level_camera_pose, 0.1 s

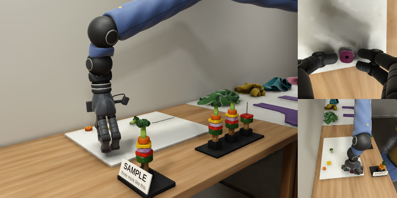R -146 325 794, 1 100 -2, 39 -3 -92, 39, tips 0 -32 159, 15 29 160, -15 30 160. Camera 349, -1 21 98, 100 4 0
R463581449501600498539497408039t500500500i500500500m500500500

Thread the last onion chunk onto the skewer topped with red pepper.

R463584449501600498539498408039
